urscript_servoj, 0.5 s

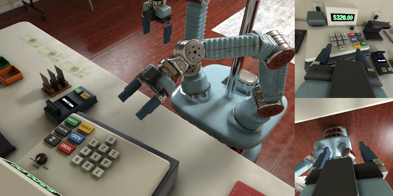R joints 60 -20 65 79 -2 111 3, 321 -203 217, 0 0 -100, 0 -100 0, 94. L joints -43 25 -15 70 -40 36 32, 669 14 235, 89 -17 -43, -19 -98 -1, 78. Torso joints 249. Camera 1048 428 788, -53 -50 -68, -68 73 -1
servoj([1.0450, -0.3449, 1.1419, 1.3737, -0.0392, 1.9427, 0.0555]) # right
rq_move(0) # right
servoj([-0.7585, 0.4308, -0.2609, 1.2291, -0.7059, 0.6272, 0.5608]) # left
rq_move(44) # left
set_torso([0.249])

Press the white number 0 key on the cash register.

servoj([1.0465, -0.3440, 1.1441, 1.3734, -0.0396, 1.9414, 0.0561]) # right
servoj([-0.8918, 0.2540, -0.2939, 1.4172, -0.8197, 0.6888, 0.6703]) # left
rq_move(0) # left
